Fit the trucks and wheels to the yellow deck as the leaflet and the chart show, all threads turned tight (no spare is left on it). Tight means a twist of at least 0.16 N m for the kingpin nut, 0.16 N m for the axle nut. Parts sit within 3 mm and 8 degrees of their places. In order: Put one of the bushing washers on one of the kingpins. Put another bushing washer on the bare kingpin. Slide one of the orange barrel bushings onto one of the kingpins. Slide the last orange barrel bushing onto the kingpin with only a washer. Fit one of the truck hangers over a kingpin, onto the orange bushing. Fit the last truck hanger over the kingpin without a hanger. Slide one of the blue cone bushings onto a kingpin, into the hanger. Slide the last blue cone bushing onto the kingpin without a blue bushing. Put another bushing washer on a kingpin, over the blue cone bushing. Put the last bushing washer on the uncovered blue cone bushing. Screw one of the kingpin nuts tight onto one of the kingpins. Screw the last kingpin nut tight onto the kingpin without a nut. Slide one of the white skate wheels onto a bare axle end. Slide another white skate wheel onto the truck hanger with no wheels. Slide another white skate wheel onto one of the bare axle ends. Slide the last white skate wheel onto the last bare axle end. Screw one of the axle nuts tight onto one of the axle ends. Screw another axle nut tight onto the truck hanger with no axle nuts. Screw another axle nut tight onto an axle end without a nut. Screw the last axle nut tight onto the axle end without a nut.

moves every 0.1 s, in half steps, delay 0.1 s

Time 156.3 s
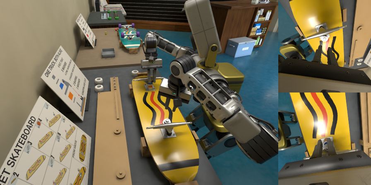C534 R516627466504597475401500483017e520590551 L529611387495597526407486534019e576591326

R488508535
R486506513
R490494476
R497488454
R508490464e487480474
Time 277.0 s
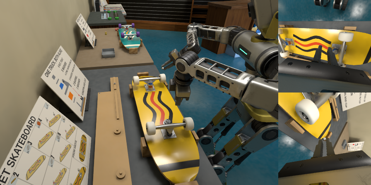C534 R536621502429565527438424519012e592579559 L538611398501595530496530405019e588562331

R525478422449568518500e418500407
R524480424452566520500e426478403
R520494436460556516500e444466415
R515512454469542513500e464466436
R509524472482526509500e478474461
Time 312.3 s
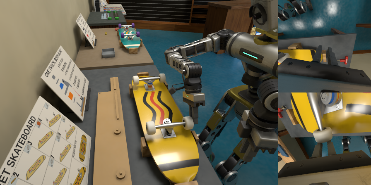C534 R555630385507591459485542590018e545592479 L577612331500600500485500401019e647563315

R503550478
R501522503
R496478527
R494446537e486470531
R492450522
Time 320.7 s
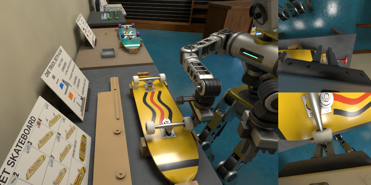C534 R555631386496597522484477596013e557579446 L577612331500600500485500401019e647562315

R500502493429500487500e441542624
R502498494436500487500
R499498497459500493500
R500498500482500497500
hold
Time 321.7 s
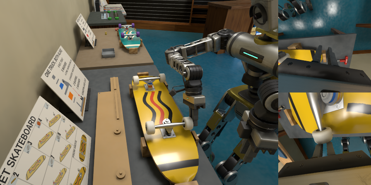C534 R555631385506592461485540591014e545593480 L577612331500600500485500401019e647563315

R500498500466500496500
hold
R500500500
hold
R500500500500500500540 L500500500500500500540
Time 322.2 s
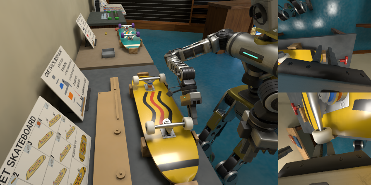C534 R555631384510575434487566574014e547602491 L577612331500600500485500401019e647562315

R500500500500500500540 L500500500500500500540
R500500500500500500540 L500500500500500500540
R500500500500500500518 L500500500500500500512
hold
hold
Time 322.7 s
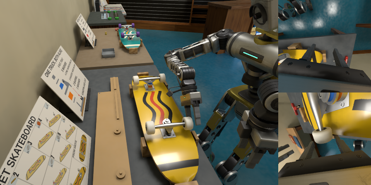C534 R555631384510575434487566574070e547602491 L577612331500600500485500401059e647563315

hold
hold
R499500502 L498500503500502500500
R503494507 L483498517500510500500
R505486513 L465496537500520500500
R508478523e494484520 L446494557500532500500
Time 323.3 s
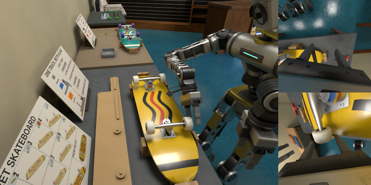C534 R556630385510575434487566574070e547602492 L576612332500600500482500402070e645562316

R510472531 L434494571500540500500
R499470548504492505500 L427492578500546500500
R483472563510484514500 L421492582500548500500
R465476583514474522500 L419492585502548501500e410482549
R453478599518468527500 L419492585501548503500e412486556
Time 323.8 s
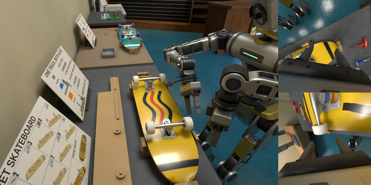C534 R556624393510576436483565574070e545596500 L560610349501600500452500412070e624559323

R446480606522462528500 L420490583499548502500
R445482608522460528500 L421492582500548500500
R443482607523458526500 L426494575502544501500
R443480607525458524500 L437494566501538503500
R443480607524458522500 L453494550499528502500
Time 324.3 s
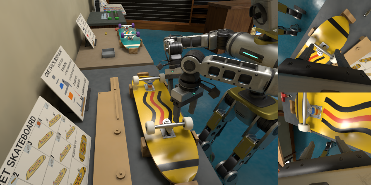C534 R543618420508588453446543572070e546586517 L539608371501600500419501442070e601557341

R442480608522456520500 L467498533499520502500
R442480608524456519500 L481500516
R442480608525456517500e514470532 L494500505
R445480608527454514500
R445480608525454513500 L501500498500500500500
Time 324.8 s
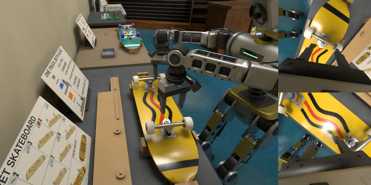C534 R527612451504597477413514547070e551579528 L529607381500600500409500459070e594558350

R448482600523458509500
R451482588522464508500
R463486567518472505500
R475490546512480504500
R486496524506490502500
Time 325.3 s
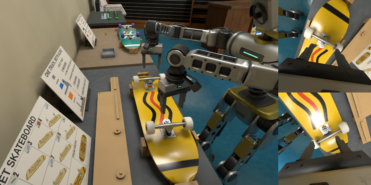C534 R514607475501600497401501514070e554575533 L529607381500600500409500459070e594558350

hold
hold
hold
hold
hold
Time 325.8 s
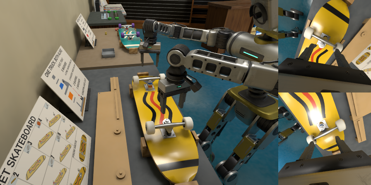C534 R513607479500600500401500510070e554574534 L529607381500600500409500459070e594557350

hold
hold
hold
hold
hold
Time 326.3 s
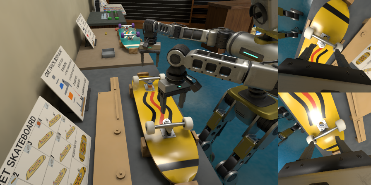C534 R513607479500600500401500510070e554574533 L529607381500600500409500459070e594557350

hold
hold
hold
hold
hold
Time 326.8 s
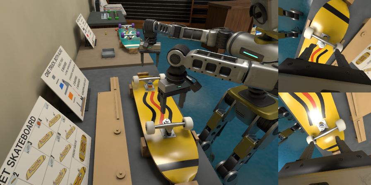C534 R513607479500600500401500510070e554574533 L529607381500600500409500459070e594557350

done
